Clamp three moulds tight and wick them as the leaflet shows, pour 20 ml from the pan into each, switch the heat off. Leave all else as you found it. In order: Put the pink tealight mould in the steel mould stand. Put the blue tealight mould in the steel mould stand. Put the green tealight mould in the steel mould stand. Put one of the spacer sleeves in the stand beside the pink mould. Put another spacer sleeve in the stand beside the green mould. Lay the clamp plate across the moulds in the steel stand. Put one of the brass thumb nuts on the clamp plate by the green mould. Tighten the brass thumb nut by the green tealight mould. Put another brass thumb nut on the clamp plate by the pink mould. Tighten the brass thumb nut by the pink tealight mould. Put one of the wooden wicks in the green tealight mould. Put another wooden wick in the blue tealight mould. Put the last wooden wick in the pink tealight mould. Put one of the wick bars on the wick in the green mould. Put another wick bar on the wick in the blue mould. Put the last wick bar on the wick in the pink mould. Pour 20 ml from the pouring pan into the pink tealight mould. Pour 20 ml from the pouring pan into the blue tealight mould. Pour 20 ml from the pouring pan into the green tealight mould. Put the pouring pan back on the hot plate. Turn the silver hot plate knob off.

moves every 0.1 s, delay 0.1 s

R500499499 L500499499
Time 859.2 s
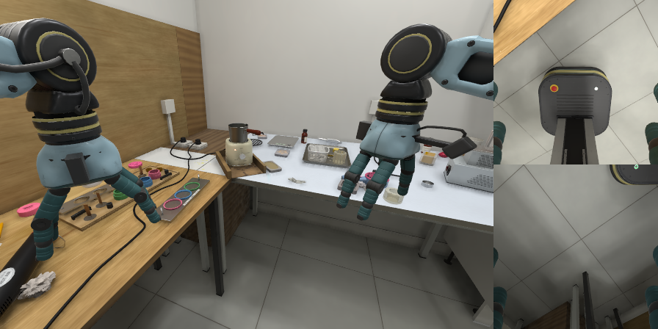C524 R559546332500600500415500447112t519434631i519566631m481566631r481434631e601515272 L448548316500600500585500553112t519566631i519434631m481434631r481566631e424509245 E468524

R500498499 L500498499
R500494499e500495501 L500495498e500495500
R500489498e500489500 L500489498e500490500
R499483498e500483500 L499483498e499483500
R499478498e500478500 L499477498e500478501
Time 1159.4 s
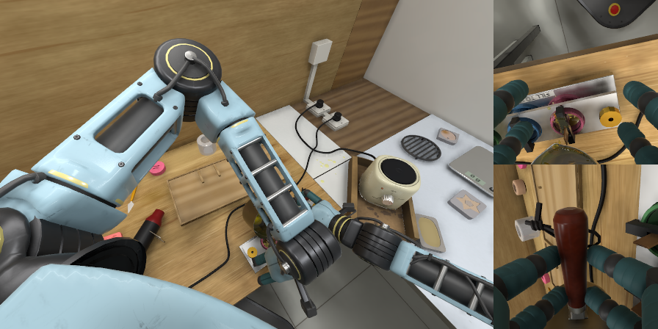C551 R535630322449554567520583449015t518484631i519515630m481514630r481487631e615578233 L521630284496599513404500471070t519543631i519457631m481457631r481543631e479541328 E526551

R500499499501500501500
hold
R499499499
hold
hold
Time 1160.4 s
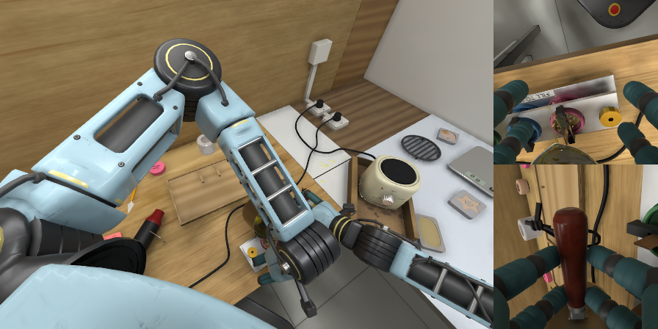C551 R535629322448552568520585450015t518484631i519516630m481514630r481487631e615579232 L521630284496599513404500471070t519543631i519457631m481457631r481543631e479541328 E526551

hold
hold
R500499499500500501500
hold
hold
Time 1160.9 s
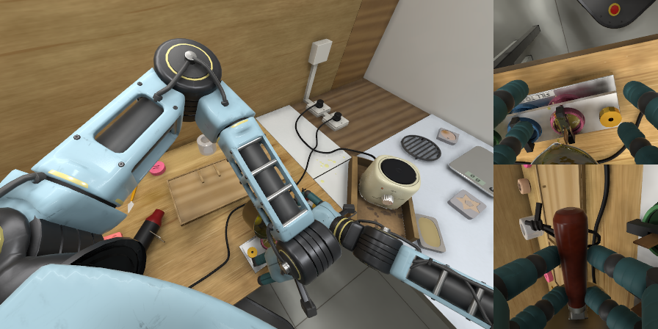C551 R536629322448551568519585451015t518484631i519516630m481514630r481487631e615580232 L521630284496599513404500471070t519543631i519457631m481457631r481543631e479541328 E526551

hold
hold
hold
hold
hold
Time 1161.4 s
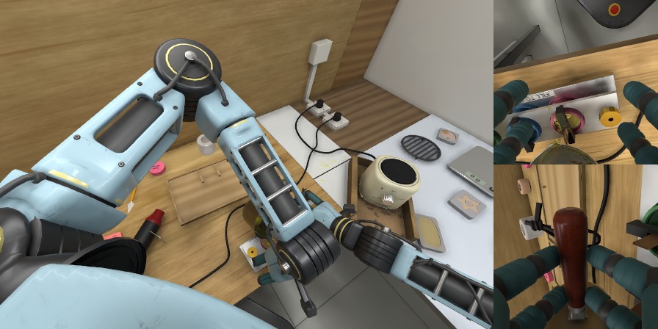C551 R536629322448551568519585451015t518484631i519516630m481514630r481487631e615580232 L521630284496599513404500471070t519543631i519457631m481457631r481543631e479541328 E526551

hold
hold
R498499500497500499500
R497500501494500497500
R497500502491500495500
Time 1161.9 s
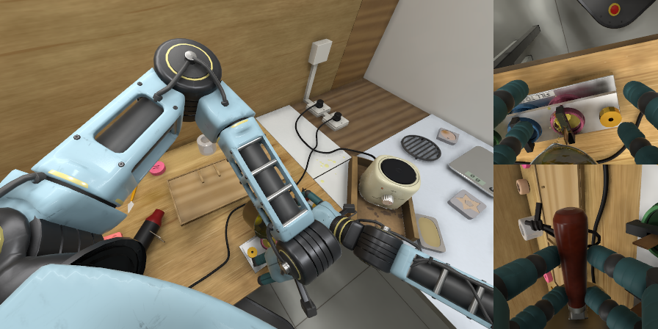C551 R536630322449553568520584449015t518484631i519515630m481514630r481487631e615579232 L521630284495599513404500471070t519543631i519457631m481457631r481543631e479541328 E526551

R497500503491500494500i500461470m500461471
R498500501493500496500
hold
hold
R499499499
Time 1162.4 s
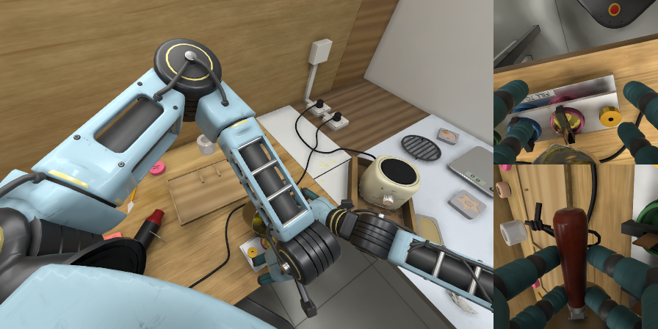C551 R535630322452562562525577442015t518484631i519515630m481514630r481487631e615574238 L521630284495599513404500471070t519543631i519457631m481457631r481543631e479541328 E526551

hold
hold
hold
hold
R499499499501500501500
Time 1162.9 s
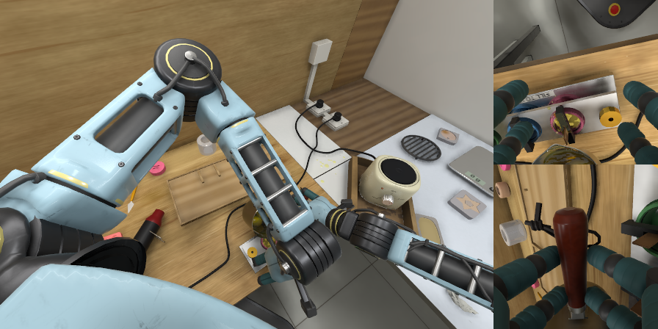C551 R535630323452562562525577442015t518484631i519515630m481514630r481487631e615574239 L521630284496599513404500471070t519543631i519457631m481457631r481543631e479541328 E526551

R499499498502500501500
R500498498502500502500
R500498498503500503500
R500498498503500503500
R500499498504500503500t501525488
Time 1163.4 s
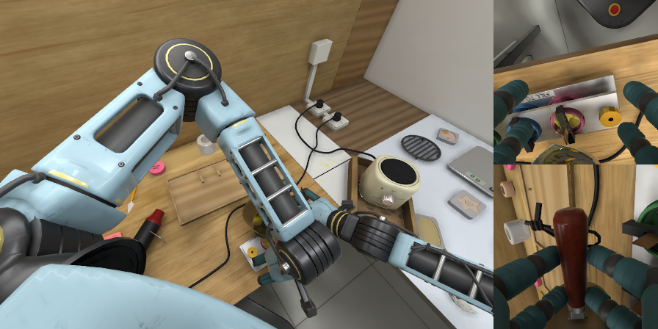C551 R535630322451559564523579444015t518484631i519515630m481514630r481487631e615575237 L521630284496599513404500471070t519543631i519457631m481457631r481543631e479541328 E526551

R500499498504500503500
R500499498504500503500
R500499498503500503500
R499499498503500503500
R499499498503500502500
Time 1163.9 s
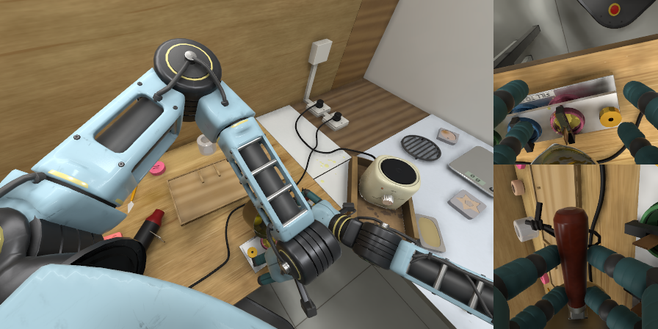C551 R535630322449554567520583449015t519484631i519516630m481514630r481487631e616578233 L521630284496599513404500471070t519543631i519457631m481457631r481543631e479541328 E526551

R500498498503500502500
hold
hold
hold
R499500499501500501500
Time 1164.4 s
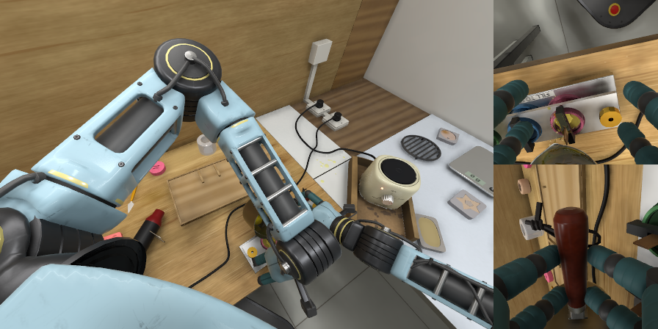C551 R536629322448551568519585451015t519484631i519516630m481514630r481487631e615579232 L521630284496599513404500471070t519543631i519457631m481457631r481543631e479541328 E526551

hold
R499500499501500502500
R499499499
hold
R499499499501500501500
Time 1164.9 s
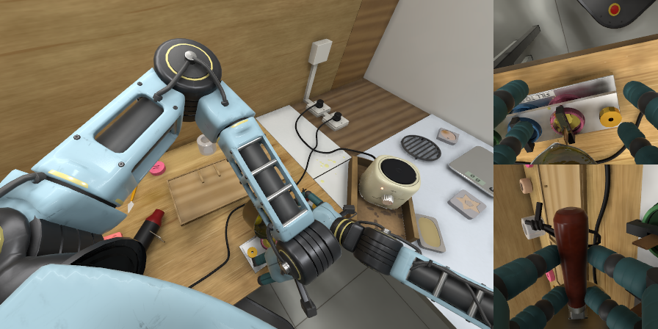C551 R536630322447550569518586452015t519484631i519516630m481514630r481487631e615580231 L521630284495599513404500471070t519543631i519457631m481457631r481543631e479541328 E526551

hold
hold
hold
hold
hold
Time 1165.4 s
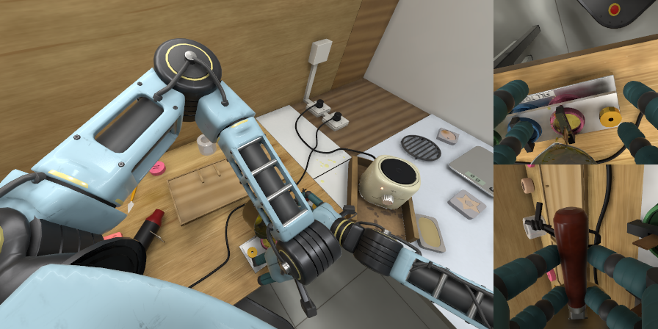C551 R536630322447549570518586453015t519484631i519516630m481514630r481487631e615581231 L521630284495599513404500471070t519543631i519457631m481457631r481543631e479541328 E526551

hold
hold
R499499499501500501500
hold
R500499499
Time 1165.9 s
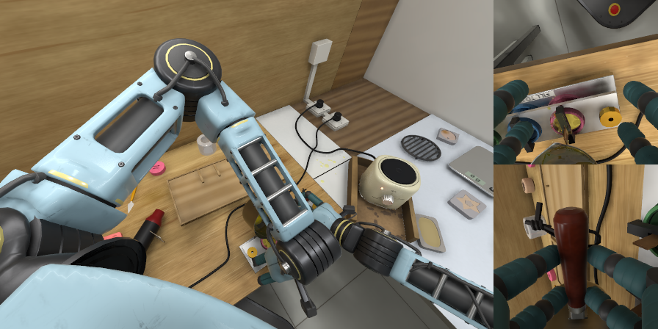C551 R536630322447549570518587453015t519484631i519516630m481514630r481487631e615581230 L521630284495599513404500471070t519543631i519457631m481457631r481543631e479541328 E526551

hold
hold
Rt500525488m500462472r500534478
hold
hold
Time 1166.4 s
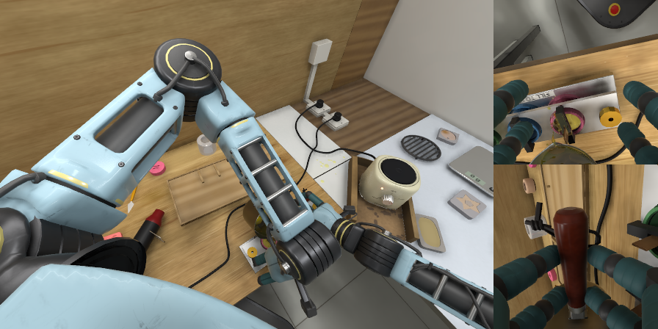C551 R536630322447548570517587453015t519484631i519516630m481514630r481487631e615581230 L521630284495599513404500471070t519543631i519457631m481457631r481543631e479541328 E526551

R498499500497500499500
R497499501493500496500
R497499502491500495500
R497499502490500494500
hold
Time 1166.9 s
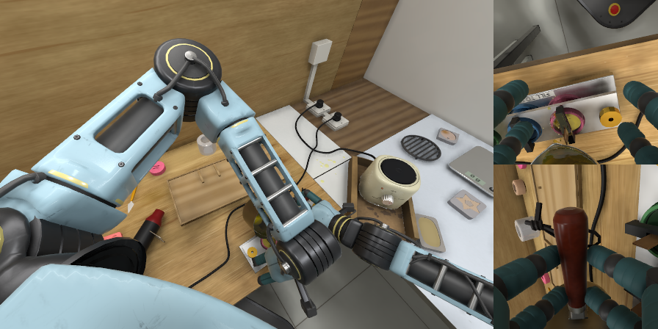C551 R535630322450557565522581446015t519484631i519515630m481514630r481487631e616577236 L521630284495599513404499471070t519543631i519457631m481457631r481543631e479541328 E526551

hold
R499499499
hold
hold
hold
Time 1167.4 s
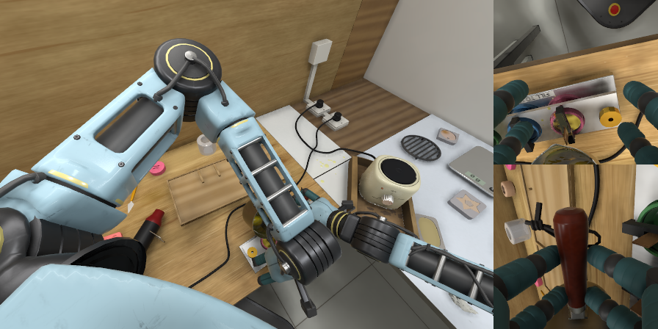C551 R535630322451560564524579444015t519484631i519515630m481514630r481487631e615575237 L521630284495599513404500471070t519543631i519457631m481457631r481543631e479541328 E526551

hold
hold
hold
hold
hold
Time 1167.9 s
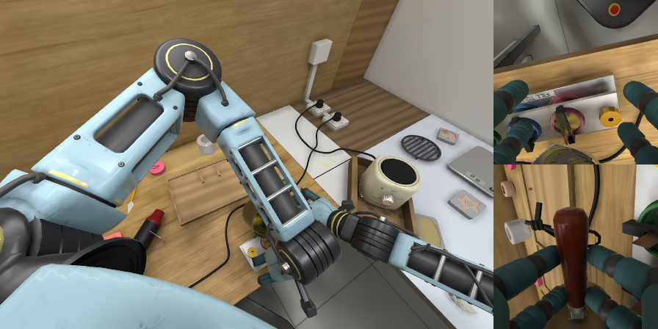C551 R535630322451560564524579444015t519484631i519515630m481514630r481487631e616575237 L521630284496599513404500471070t519543631i519457631m481457631r481543631e479541328 E526551

hold
hold
hold
hold
hold
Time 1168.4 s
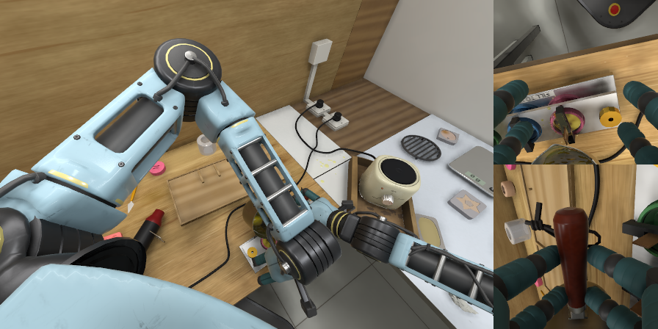C551 R535630322451560564524579444015t519484631i519515630m481514630r481487631e616575237 L521630284496599513404500471070t519543631i519457631m481457631r481543631e479541328 E526551

hold
hold
hold
hold
hold
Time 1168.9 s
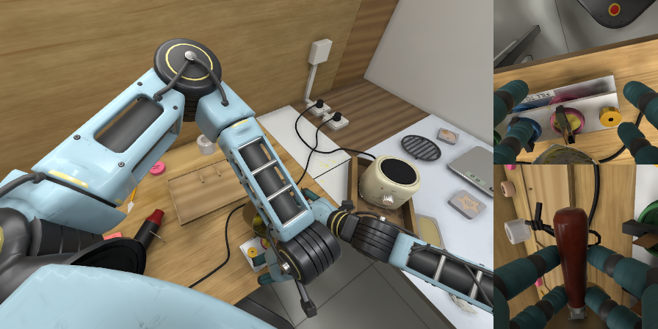C551 R535630322451560564524579444015t519484631i519515630m481514630r481487631e616575237 L521630284496599513404500471070t519543631i519457631m481457631r481543631e479541328 E526551

hold
hold
hold
hold
hold
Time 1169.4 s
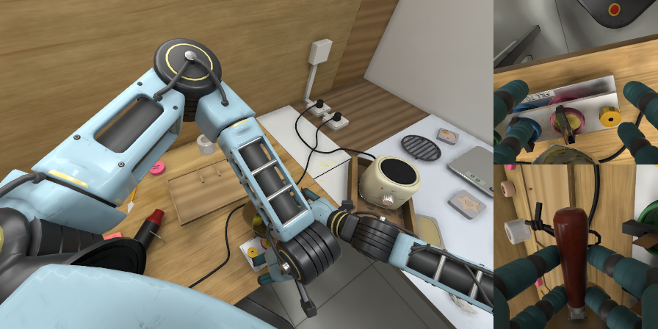C551 R535630322451560564524579444015t519484631i519515630m481514630r481487631e616575237 L521630284496599513404500471070t519543631i519457631m481457631r481543631e479541328 E526551

hold
hold
hold
hold
hold
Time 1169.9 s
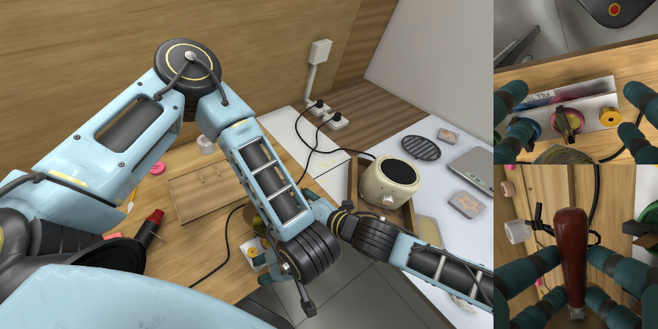C551 R535630322451560564524579444015t519484631i519515630m481514630r481487631e616575237 L521630284496599513404500471070t519543631i519457631m481457631r481543631e479541328 E526551

hold
hold
hold
hold
hold
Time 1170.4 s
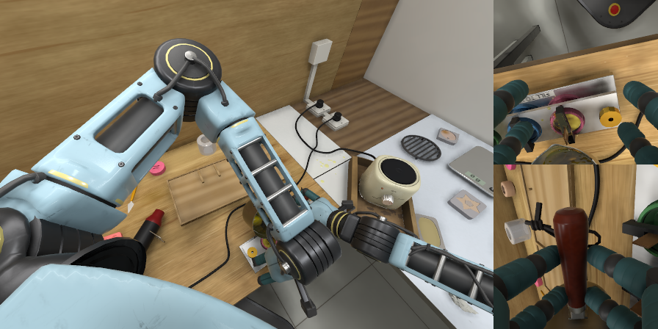C551 R535630322451560564524579444015t519484631i519515630m481514630r481487631e616575237 L521630284496599513404500471070t519543631i519457631m481457631r481543631e479541328 E526551

hold
hold
hold
hold
R501498501 L501499500
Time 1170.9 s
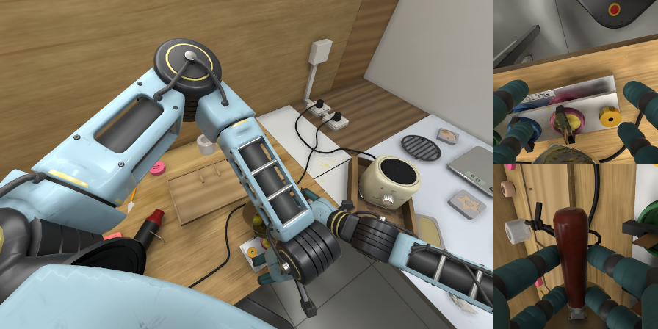C551 R535630322451560564524579444015t519484631i519515630m481514630r481487631e616575237 L521630284496599513404500471070t519543631i519457631m481457631r481543631e479541328 E526551

R504497503 L503499502
R510496506 L507499504
R515496509500500501500 L510500507
R519497512 L514500509
R522498515500500502500 L516500511
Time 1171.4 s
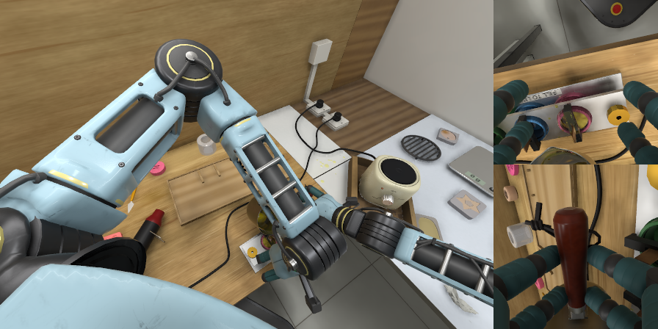C551 R539629325451559564523579444015t519484631i519515630m481514630r481487631e616572238 L523629285495599513404499471070t519543631i519457631m481457631r481543631e479541328 E526551

R522500515501501502500 L518500512
R521502513501501502500 L518499512
R515503509501501502500 L516499510
R510502505501501502500 L514499509
R504501502 L510500506
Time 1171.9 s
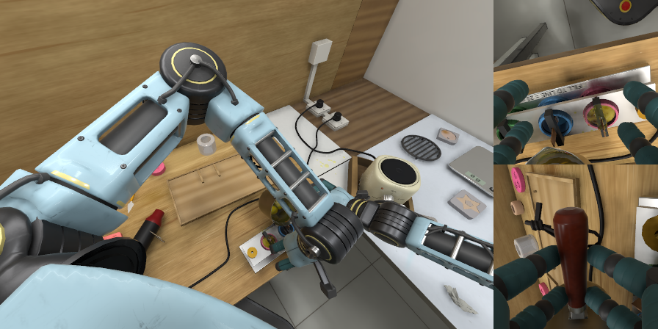C551 R548630330450557565521581445015t519484631i519515630m481514630r481487631e617566240 L531629290495599513404499471070t519543631i519457631m481457631r481543631e480542327 E526551

L507500505
hold
L501499501
hold
hold
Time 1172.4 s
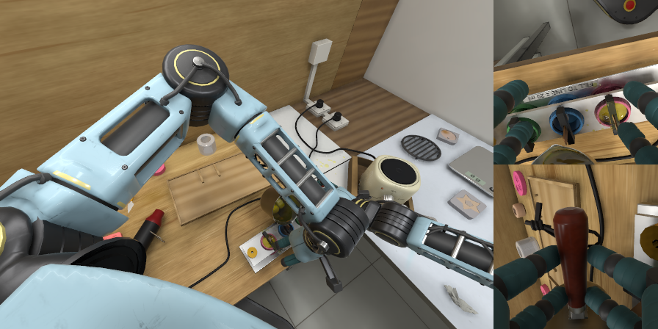C551 R549630331450557565520581445015t519484631i519515630m481514630r481487631e617566240 L534630292495599513404499471070t519543631i519457631m481457631r481543631e481543327 E526551

R499499499500500501500
hold
R499499499501500501500
R499499498502500502500
hold
